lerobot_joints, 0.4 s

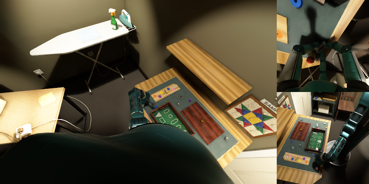R joints -32 22 54 -42 -67 -90, 485 176 40, 4 4 -100, -74 67 -1, 22, tips 0 -20 152, 17 10 152, -16 9 151. Torso joints 838. Base. Camera 91 29 917, 47 22 -86, 43 -90 0
{"j1.pos": -32.1, "j2.pos": 22.0, "j3.pos": 53.5, "j4.pos": -42.0, "j5.pos": -66.5, "j6.pos": -90.0, "grip.pos": 15, "thumb_x.pos": 0.0, "thumb_y.pos": -19.7, "thumb_z.pos": 152.5, "index_x.pos": 16.6, "index_y.pos": 9.6, "index_z.pos": 151.5, "middle_x.pos": -16.2, "middle_y.pos": 9.4, "middle_z.pos": 151.3, "t1.pos": 837.9, "forward.pos": 0.0, "left.pos": 0.0, "turn_left.pos": 0.0}

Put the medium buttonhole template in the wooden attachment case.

{"j1.pos": -31.3, "j2.pos": 20.8, "j3.pos": 58.0, "j4.pos": -41.2, "j5.pos": -69.9, "j6.pos": -91.3, "grip.pos": 4, "thumb_x.pos": 0.0, "thumb_y.pos": -13.9, "thumb_z.pos": 150.3, "index_x.pos": 14.7, "index_y.pos": 6.1, "index_z.pos": 150.5, "middle_x.pos": -15.2, "middle_y.pos": 6.3, "middle_z.pos": 150.8, "t1.pos": 837.9, "forward.pos": 0.0, "left.pos": 0.0, "turn_left.pos": 0.0}
